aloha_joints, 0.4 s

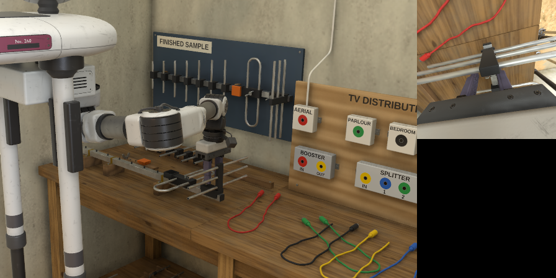R joints 96 99 -88 125 -82 87 -64, 572 -213 98, 1 0 -100, -100 -6 -1, 37. Torso joints 648. Base. Camera -580 -1287 665, 70 66 -27, 69 -72 3
[1.670, 1.724, -1.528, 2.180, -1.423, 1.513, -1.117, 0.34, 0.648, 0.000, 0.000, 0.000]

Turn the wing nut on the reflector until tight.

[1.596, 1.731, -1.532, 2.189, -1.416, 1.506, -1.038, 0.34, 0.648, 0.000, 0.000, 0.000]
